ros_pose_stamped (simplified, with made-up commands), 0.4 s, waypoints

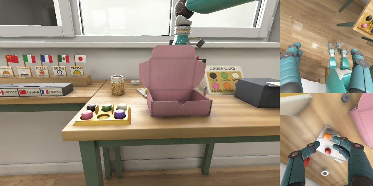R 612 -396 81, 0 1 -100, -58 82 1, 33, tips 0 -26 145, 12 25 147, -12 24 147. L 431 211 243, 0 0 -100, 0 -100 0, 126, tips 0 75 145, 12 -74 147, -12 -74 147. Base. Head -23 18. Camera 178 -37 169, 88 -37 -30, -39 -92 0
right_pose: {position: {x: 0.6125, y: -0.3962, z: 0.0807}, orientation: {x: 0.303, y: -0.953, z: -0.004, w: 0.001}}
right_gripper: {position: 0.0330}
right_thumb: {thumb_x: 0.0000, thumb_y: -0.0257, thumb_z: 0.1454}
right_index: {index_x: 0.0115, index_y: 0.0246, index_z: 0.1468}
right_middle: {middle_x: -0.0115, middle_y: 0.0243, middle_z: 0.1466}
left_pose: {position: {x: 0.4309, y: 0.2108, z: 0.2431}, orientation: {x: 1.000, y: 0.001, z: 0.001, w: 0.001}}
left_gripper: {position: 0.1261}
left_thumb: {thumb_x: 0.0000, thumb_y: 0.0751, thumb_z: 0.1454}
left_index: {index_x: 0.0115, index_y: -0.0740, index_z: 0.1466}
left_middle: {middle_x: -0.0115, middle_y: -0.0740, middle_z: 0.1466}
base: {forward: 0.0000, left: 0.0000, turn_left: 0.000}
head: {pan: -0.404, tilt: 0.308}

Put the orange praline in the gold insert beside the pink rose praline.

right_pose: {position: {x: 0.6115, y: -0.3970, z: 0.0622}, orientation: {x: 0.302, y: -0.953, z: -0.003, w: 0.001}}
right_gripper: {position: 0.0335}
right_thumb: {thumb_x: 0.0000, thumb_y: -0.0258, thumb_z: 0.1454}
right_index: {index_x: 0.0115, index_y: 0.0250, index_z: 0.1467}
right_middle: {middle_x: -0.0115, middle_y: 0.0248, middle_z: 0.1465}
left_pose: {position: {x: 0.4309, y: 0.2108, z: 0.2432}, orientation: {x: 1.000, y: 0.001, z: 0.001, w: 0.001}}
base: {forward: -0.0001, left: 0.0001, turn_left: 0.000}
